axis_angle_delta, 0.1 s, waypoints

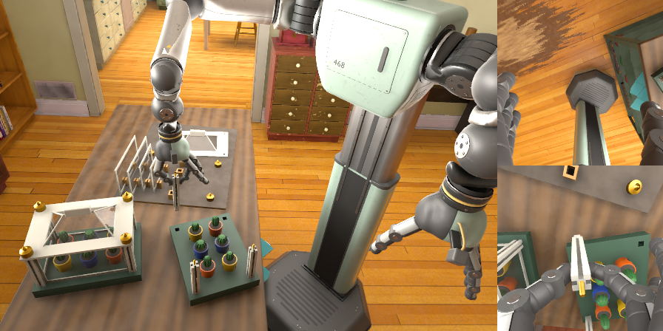R 541 -244 182, -2 1 -100, -90 43 2, 10, tips 0 -14 144, 23 78 145, 0 13 146, -23 84 143. L 449 383 377, -1 0 -100, 40 -92 0, 126, tips 0 76 145, 23 -74 147, 0 -74 147, -23 -74 147. Base. Camera 931 440 847, -56 -56 -61, -74 67 6

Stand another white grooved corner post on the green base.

right position: 1.9 2.9 -0.3; rotation: 0.02 -0.47 0.88 0.6; gripper: 0.0; thumb: 0.0 3.2 -2.1; index: 0.0 0.1 0.0; middle: 0.0 -4.8 -3.8; ring: 0.0 0.5 -0.4
left position: 0.0 0.0 0.0; rotation: -0.09 -0.08 -0.99 0.8
base: 0.0 0.0 0.0
